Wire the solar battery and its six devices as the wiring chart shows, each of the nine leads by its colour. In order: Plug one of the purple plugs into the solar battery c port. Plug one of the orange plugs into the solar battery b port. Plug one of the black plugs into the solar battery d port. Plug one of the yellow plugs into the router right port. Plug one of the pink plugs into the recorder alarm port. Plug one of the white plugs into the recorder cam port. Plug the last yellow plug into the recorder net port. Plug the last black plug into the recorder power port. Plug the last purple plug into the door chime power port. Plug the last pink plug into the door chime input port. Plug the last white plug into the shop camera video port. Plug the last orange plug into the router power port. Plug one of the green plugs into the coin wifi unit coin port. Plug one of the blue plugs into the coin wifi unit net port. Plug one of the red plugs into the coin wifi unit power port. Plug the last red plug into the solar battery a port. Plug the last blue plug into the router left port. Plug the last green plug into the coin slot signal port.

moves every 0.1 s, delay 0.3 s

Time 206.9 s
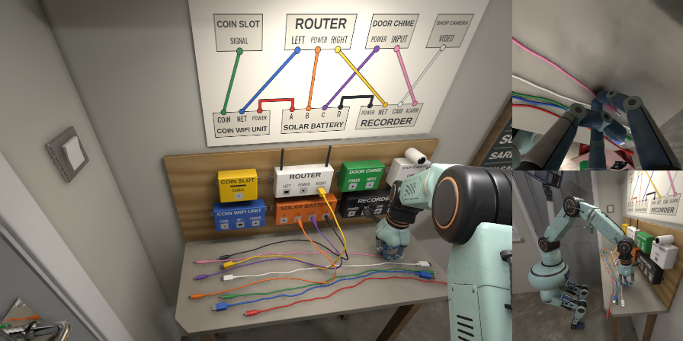C534 R601660366505600500600495508012t500528600i507504645m493502645e571548300 E492534

R504484501500485499500
R504490500500482500500
R505493501500482500500
R505493501500482499500
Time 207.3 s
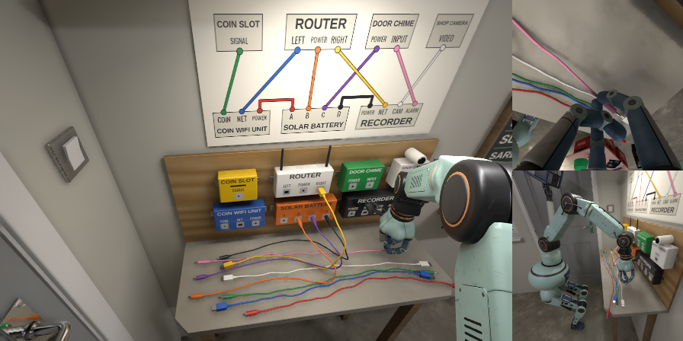C534 R601651365506600501599494516012t500527600i507504645m493503645e570543296 E492534

R504493501500482499500
R504494500500482499500
R504494500500482500500
R505493501500482500500
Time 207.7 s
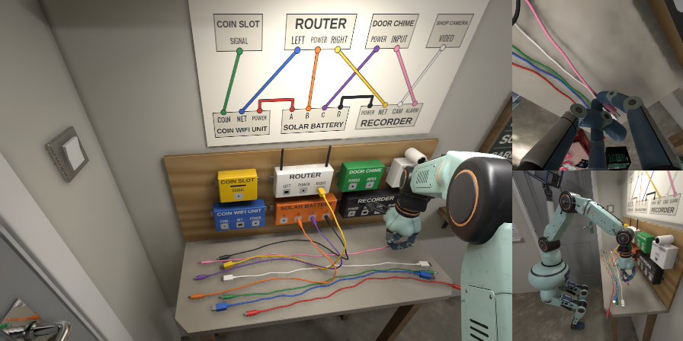C534 R603647366506600503591493542012t500528600i507504645m493502645e570541295 E492534

R505493501501482499500
R505493500501481499500
R505493500500481500500
R505494500500482500500
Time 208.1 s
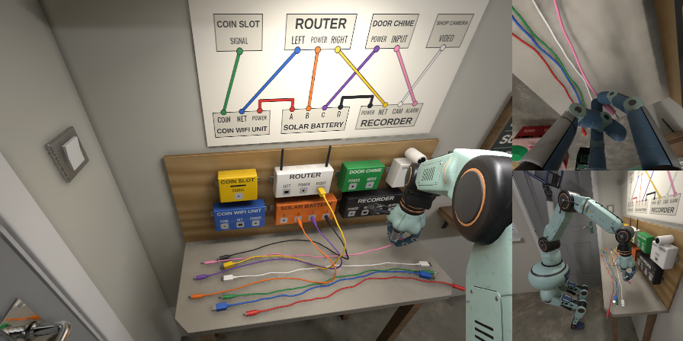C534 R605644366506600504576493565012t500527600i506505645m493502645e571540294 E492534

R504494500501482500500
R504493500501482500500
R505493500500482499500
R505493500500482499500
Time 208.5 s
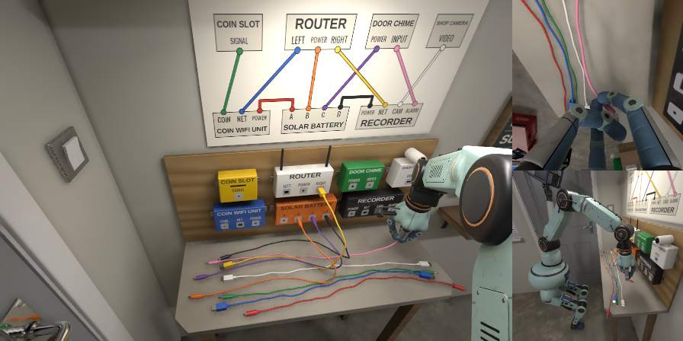C534 R607641366505600507554492584012t500528600i506505645m493502645e572539292 E492534

R505493500501482500500
R505493501501482500500
R505493501501481500500
R504494503500482500500
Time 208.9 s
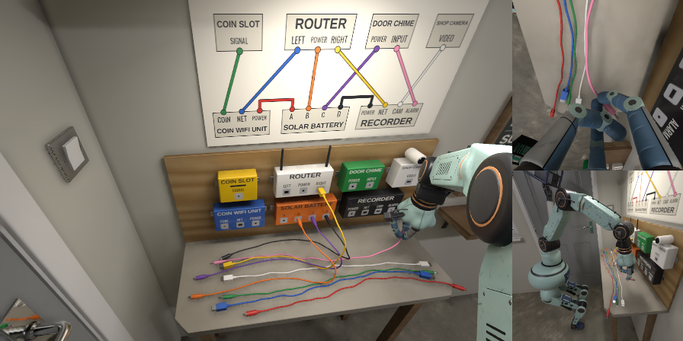C534 R609638366503600508529491595012t500528600i506505645m493502645e572538291 E492534

R503495511500483500500
R501497520501486500500
R499500523500491500500
R498501521500496500500
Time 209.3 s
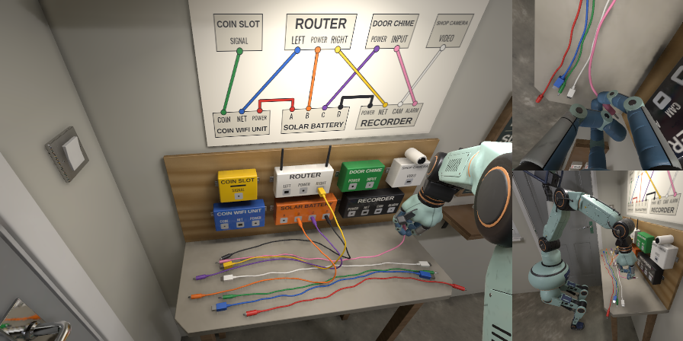C534 R611635367500600510502490599012t500527600i506505645m493502645e574538290 E492534

R499500513
hold
hold
hold
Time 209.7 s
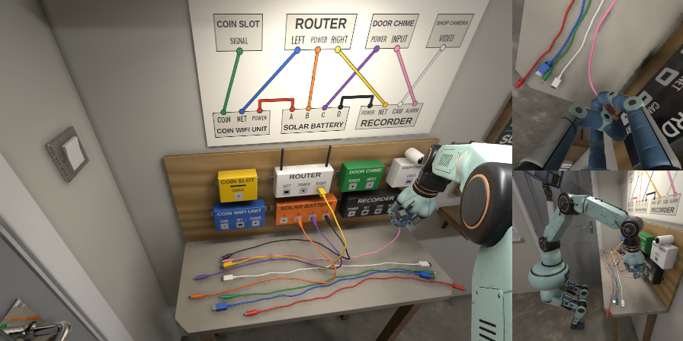C534 R611635376499600510487490599012t500528600i506505645m493502645e576545296 E492534

R499504502501500500500
R498506504502500500500
R498507505503500500500
R498507505503500500500
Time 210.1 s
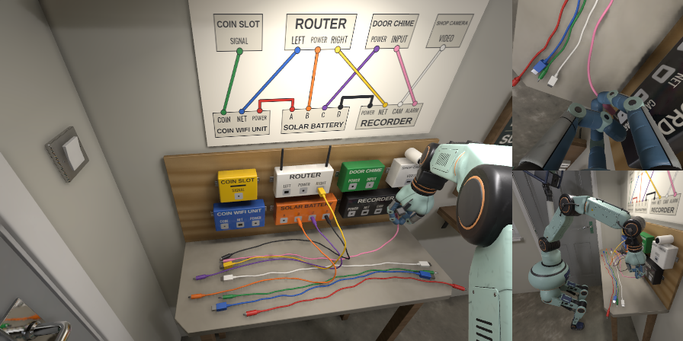C534 R611635377499599510487490599012t500527600i506505645m493502645e576545296 E492534

R500506506
R501504505
hold
R501500501
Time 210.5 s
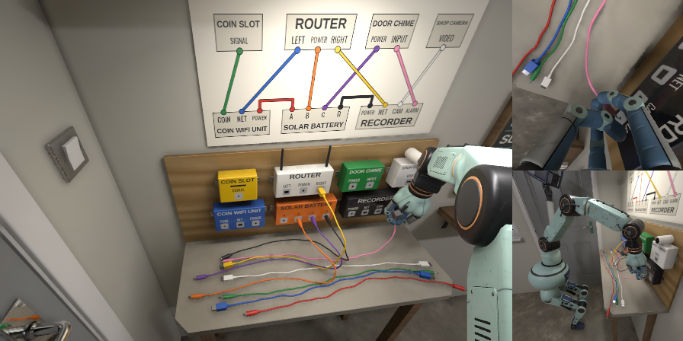C534 R610638379499599514487486598012t500528600i506505645m493502645e576546297 E492534

hold
R500500500
hold
R501500501
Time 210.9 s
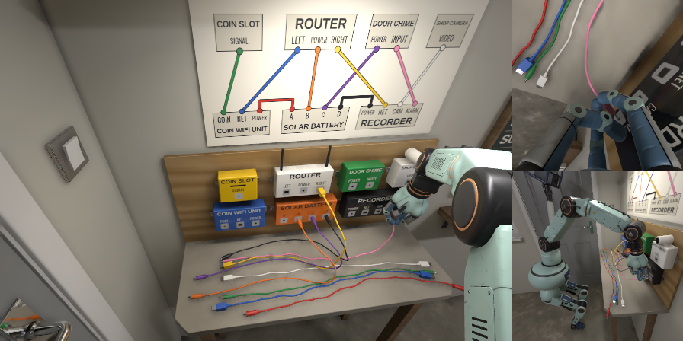C534 R611639380499599514487486598012t500528600i506505645m493502645e576547298 E492534

R501501503
R501501504
R500500504
R501498502502499500500
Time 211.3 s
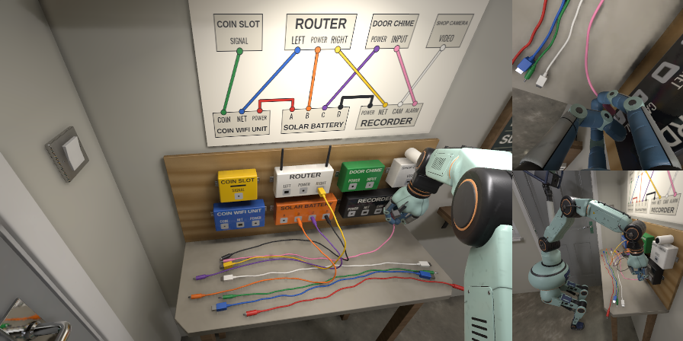C534 R611639381499599514487486598012t500527600i506505645m493502645e576547298 E492534

R503496501503500501500
R505495501504500501500
R505495501505500500500
R505494501506500500500t500501502i490494494m510500494
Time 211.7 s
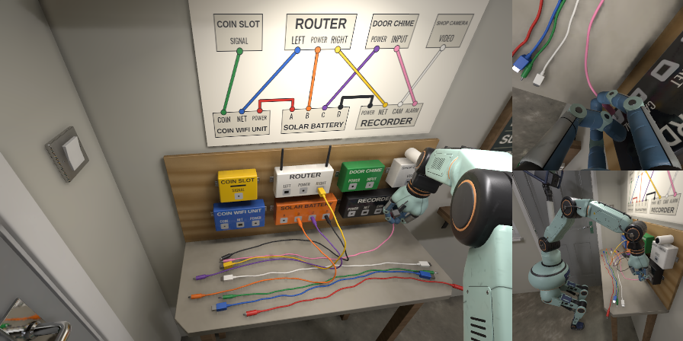C534 R611639382498599516486484598012t500528600i506504645m493501645e577548298 E492534

R505493502506500501500i486493491m514500492
R505494501506500501500i485494490m517502490
R505495501507500501500t500500498i483497490m520502489
R503496501505500500500t500499498i481500490
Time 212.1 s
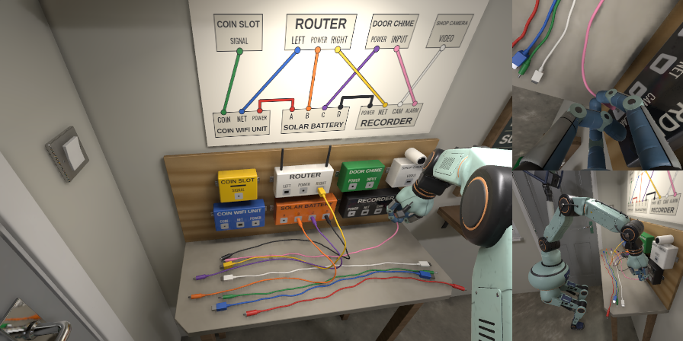C534 R613637382497597522486478597012t500528601i507501644m494499644e577546296 E492534

Ri480502489
R500500502501500500500
hold
hold
